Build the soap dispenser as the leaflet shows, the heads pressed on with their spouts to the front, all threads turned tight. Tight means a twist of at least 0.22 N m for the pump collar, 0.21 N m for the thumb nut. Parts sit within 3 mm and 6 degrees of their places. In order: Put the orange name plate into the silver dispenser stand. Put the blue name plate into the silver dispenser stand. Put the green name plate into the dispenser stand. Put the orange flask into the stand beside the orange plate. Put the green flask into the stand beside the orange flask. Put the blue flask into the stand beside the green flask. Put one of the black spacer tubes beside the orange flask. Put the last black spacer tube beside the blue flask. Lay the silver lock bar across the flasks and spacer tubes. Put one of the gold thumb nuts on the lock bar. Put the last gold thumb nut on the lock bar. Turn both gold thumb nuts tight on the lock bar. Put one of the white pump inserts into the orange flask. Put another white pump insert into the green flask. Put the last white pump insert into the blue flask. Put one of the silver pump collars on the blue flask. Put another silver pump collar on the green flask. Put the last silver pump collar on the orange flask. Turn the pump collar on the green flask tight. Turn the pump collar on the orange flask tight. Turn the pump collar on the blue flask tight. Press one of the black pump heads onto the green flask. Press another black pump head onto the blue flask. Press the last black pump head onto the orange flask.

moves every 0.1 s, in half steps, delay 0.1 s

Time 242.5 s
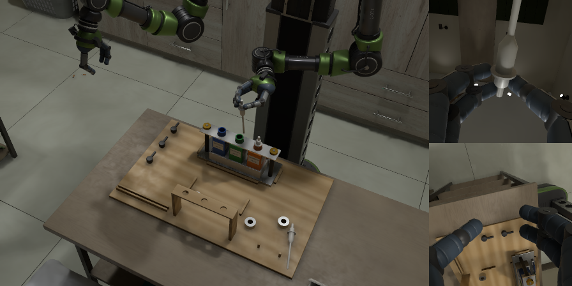C547 R402741563507599512554486583040t500472645i512528647m488528646e476725603 L522746522440500420580500440013t500516646i512483647m488490648e625732565

hold
L500502500
L496504499
L491508494
L488512491
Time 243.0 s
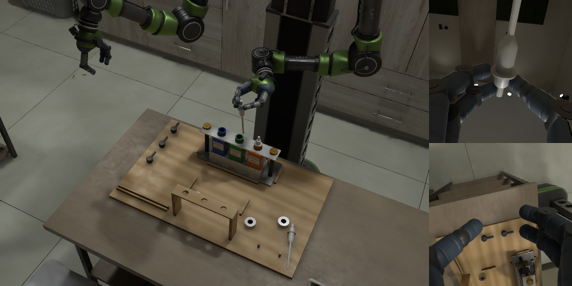C547 R402741563507599512554486583040t500472645i512528647m488528646e476725603 L521746522440500420580500440013t500516646i512483647m488490648e625732566

L488518491
L493528496499500504500
L502544500499500506500
L512562503498500510500
L518576504497500512500
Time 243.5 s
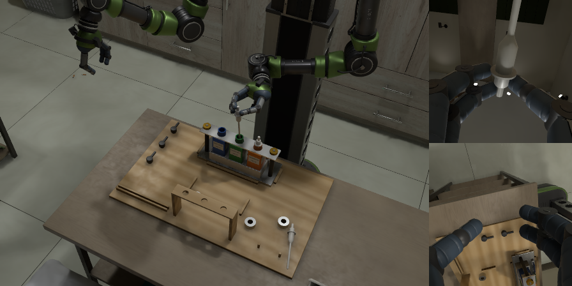C547 R402741563508599512554486583040t500472645i512528647m488528646e476725603 L520754521440497420580502440013t500516646i512483647m488490648e622733566

L517580506496500511500
L513576505496500509500
L509568504498500508500
L506556501
L504544501
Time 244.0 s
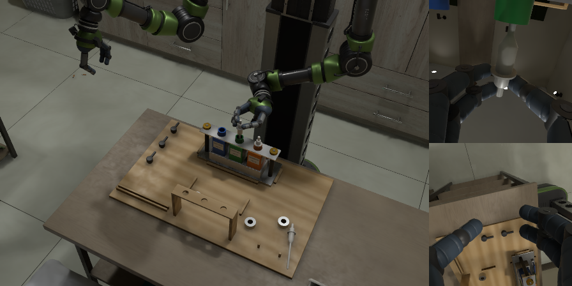C547 R402741563507599512554486583040t500472645i512528647m488528646e476725603 L522769521441491420580506440013t500516646i512483647m488490648e617733567

L504536501
L504532501500500500500
L504530501
L502528500
L502522500
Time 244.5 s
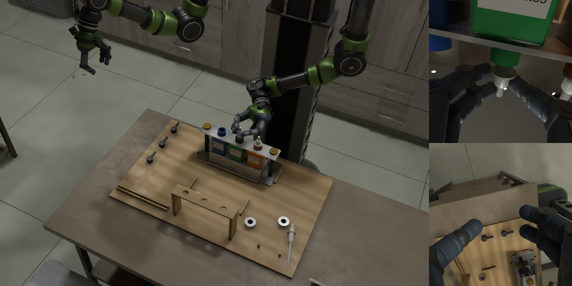C547 R402741563507599512554486583040t500472645i512528647m488528646e476726603 L522777521441491420580506440013t500516646i512483647m488490648e613733567

L502516500
hold
hold
hold
L504500501498500498500t500500499i500499500m500500499
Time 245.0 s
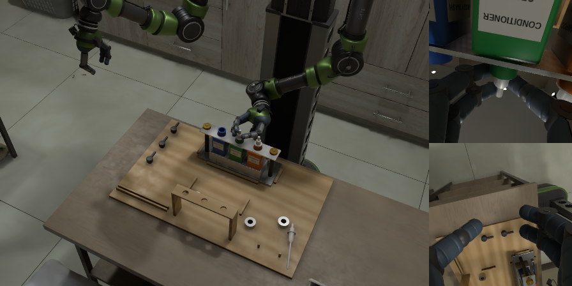C547 R402741563507599512554486583040t500472645i512528647m488528646e476725603 L522778521441491420580506440013t500516646i512483647m488490648e611734567

Lt500500499i500499500
L502500500498500498500t500501500m500499500
L502496500t500502500i500499500m500498500
L502484502t500503500i500497499m500497500
L502466500t500504500i500496500m500496500
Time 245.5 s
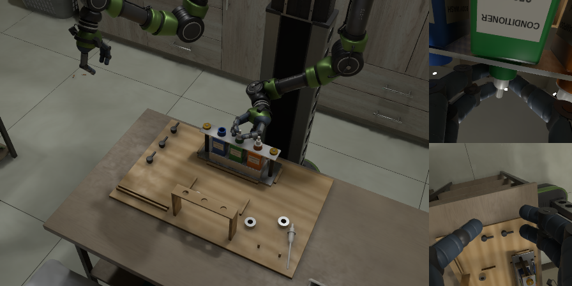C547 R402741563508599512554486583040t500472645i512528647m488528646e476726603 L522777521441491420580505440018t500519646i512480647m488487647e612734567

L502438498508498510500t500508500i500492500m500486500
L506414493517494524500i500495500m500488499
L510394482533488548500t500504500i500499500m500492499
L515388468547482567500
L525402448553474577500
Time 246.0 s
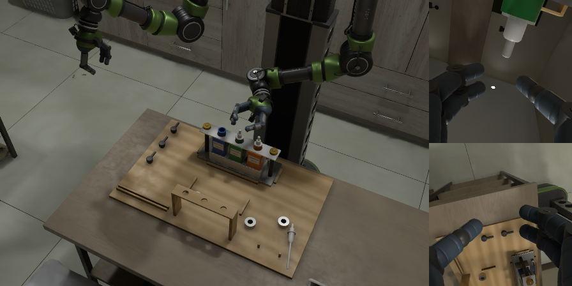C547 R402741563508599512554486583040t500472645i512528647m488528646e476725603 L523761519447493415579532448033t500526646i512475647m488476647e620733567

L538426428555466577500
L552456409552456573500
L561478395550450570500
L565490387547444567500
L566494383543442568500
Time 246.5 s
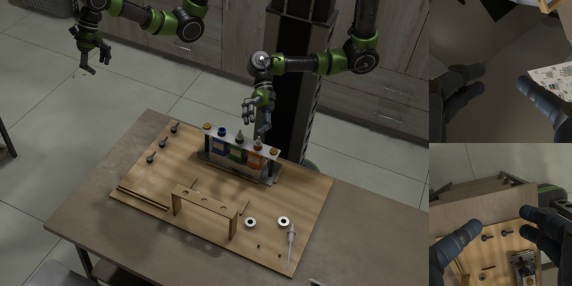C547 R402741563508599512554486583040t500472645i512528647m488528646e476725603 L535751496481510402552585498033t500526646i512476647m488476647e621733570

L568494384539442568500
L568494382536440571500
L570494384532440570500
L568496384528442569500
L564506391527444567500
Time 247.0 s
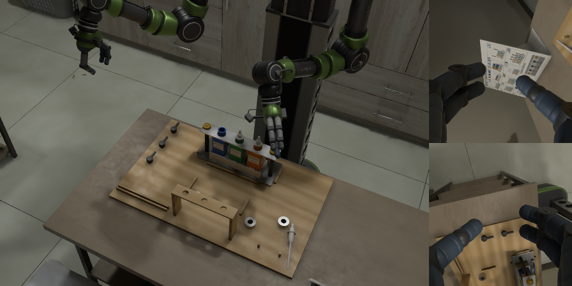C547 R402741563508599512554486583040t500472645i512528647m488528646e476726603 L550751471513533406497594533033t500526646i512476647m488476647e611734570

L559518398527448565500
L551532413530450562500
L545548424533454558500
L538564439535456555500
L531580449538458553500
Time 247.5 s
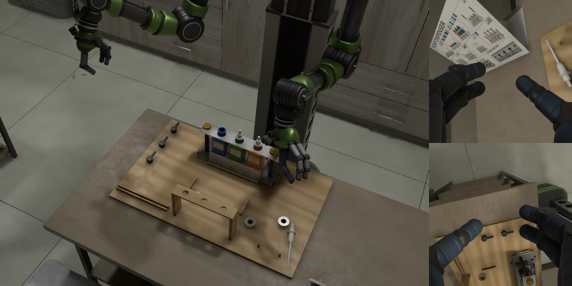C547 R402741563507599512554486583040t500472645i512528647m488528646e476726603 L559761454523561425445572542033t500526646i512476647m488476647e603733560

L522598464544460550500
L516612475551460550500
L510624482557458547500
L507628485562454546500
L507626487568452543500
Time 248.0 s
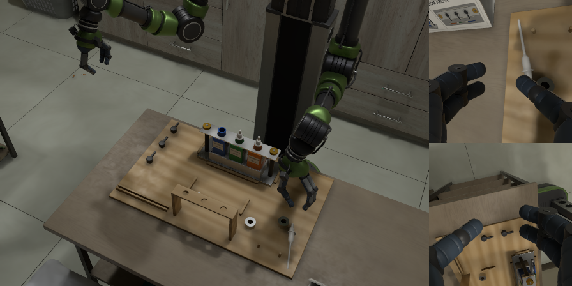C547 R402741563507599512554486583040t500472645i512528647m488528646e476726603 L562787449515591463413530539033t500526646i512476647m488476647e600731546

L507618487574450538500
L506592489569456529500
L506566493561466519500
L504536499541480511500
hold
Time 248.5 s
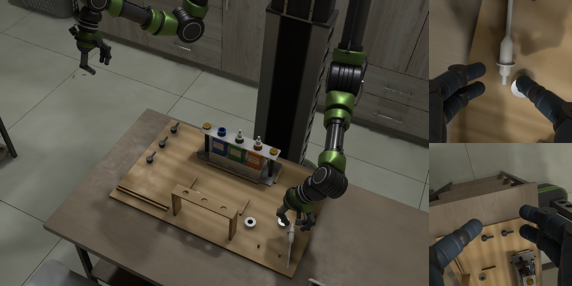C547 R402741563507599512554486583040t500472645i512528647m488528646e476726603 L562804448503600508402501521033t500526646i512476647m488476647e597720521

hold
hold
hold
hold
hold
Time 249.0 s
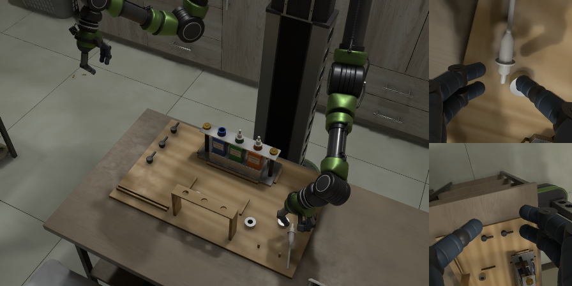C547 R402741563507599512554486583040t500472645i512528647m488528646e476726603 L562804448502600509402500520033t500526646i512476647m488476647e597719519

L500500500
hold
L500500502
hold
hold
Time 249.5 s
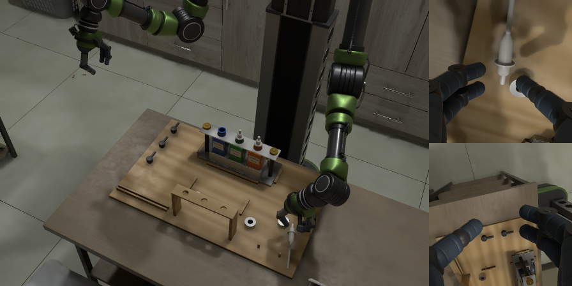C547 R402741563507599512554486583040t500472645i512528647m488528646e476726603 L562804448502600509402501520033t500526646i512476647m488476647e597719519

hold
L503514507
L503528513
L503542515
L504542509
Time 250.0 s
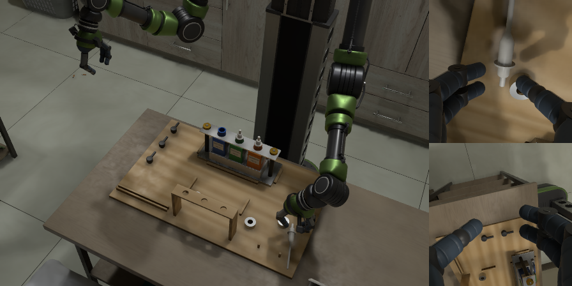C547 R402741563507599512554486583040t500472645i512528647m488528646e476726603 L562809450502600509402501520033t500526646i512476647m488476647e597719519

L503534505
L502522502
L502510502
hold
hold
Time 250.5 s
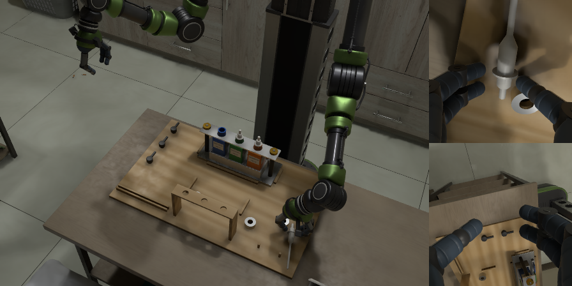C547 R402741563507599512554486583040t500472645i512528647m488528646e476726603 L562813450502600509402501520033t500526646i512476647m488476647e596717516

hold
hold
hold
L502498502
hold
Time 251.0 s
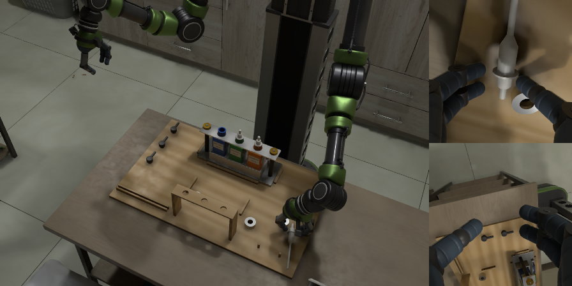C547 R402741563507599512554486583040t500472645i512528647m488528646e476726603 L562813450502600509402501520033t500526646i512476647m488476647e596717516

hold
Lt500492499i500509500m500514500
hold
L502498502i500508500
Lt500497500
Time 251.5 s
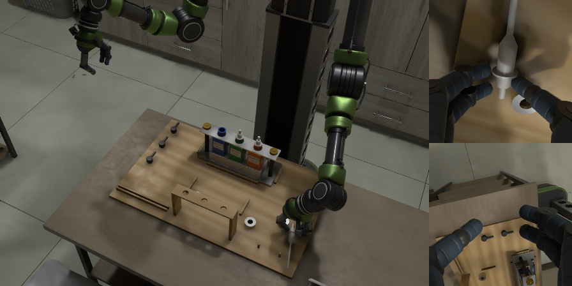C547 R402741563507599512554486583040t500472645i512528647m488528646e476726603 L562813450502600509402501520017t500519645i512483647m488488647e596717516

Lt500497500i500504499
Lt500496500i500505499
Lt500496500i500506499m500502500
Lt500495499i500506498m500503499
Lm500505499
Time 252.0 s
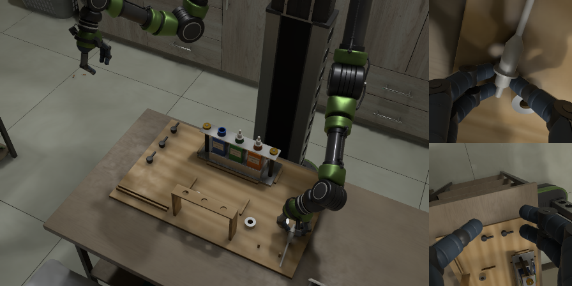C547 R402741563507599512554486583040t500472645i512528647m488528646e476726603 L562813450502600509402501520013t500518646i512486647m488489647e596717516

Lt500495498i500504498m500506498
Lt500495497i500503498m500507497
Li500502498m500507497
hold
L502496502
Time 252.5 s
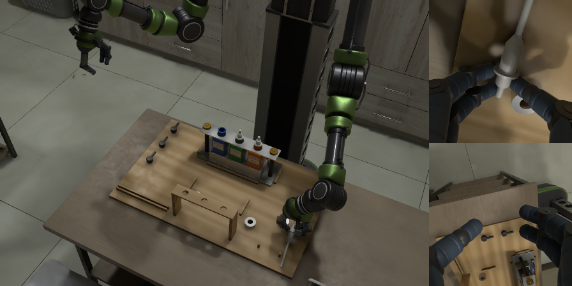C547 R402741563507599512554486583040t500472645i512528647m488528646e476726603 L562813450502600509402501520012t500518645i512486646m488490647e596717516

L502482502
L499468506498502502500
L491454514485504505500
L479446530474506509500
L471436541463508510500
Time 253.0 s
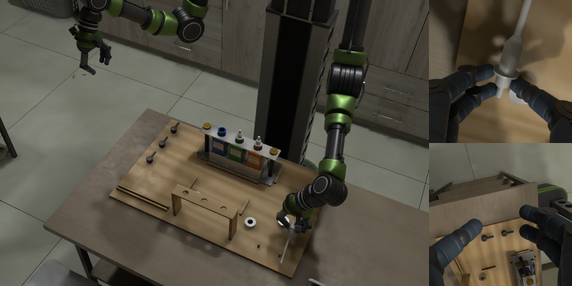C547 R402741563507599512554486583040t500472645i512528647m488528646e476726603 L561807452500600502402500522012t500517645i512486646m488490647e598723526

L460422555457516511500
L449410567452526506500
L441404575442546492500
L436402578434564474500
L434402578427578460500
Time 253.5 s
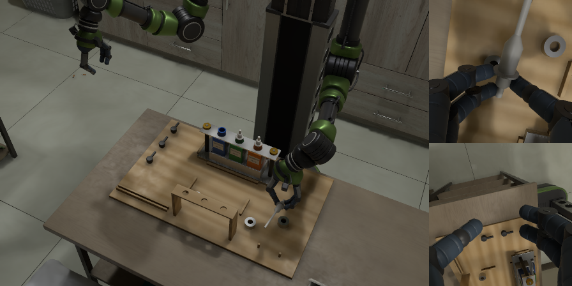C547 R402741563507599512554486583040t500472645i512528647m488528646e476726603 L550789464497594466411513543012t500517645i512486646m488490647e602732555

L436402578426584453500
L439404577427586450500
L439404575429584448500
L439406573430582444500
L441404573431578442500
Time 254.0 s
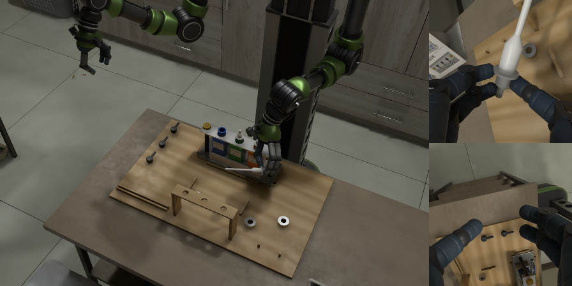C547 R402741563508599512554486583040t500472645i512528647m488528646e476726603 L536767479491565424462568563012t500517645i512486646m488490647e610734569

L441406573431576438500
L441406573430572436500
L443410574429568432500
L444418578427564429500
L445430586424560424500
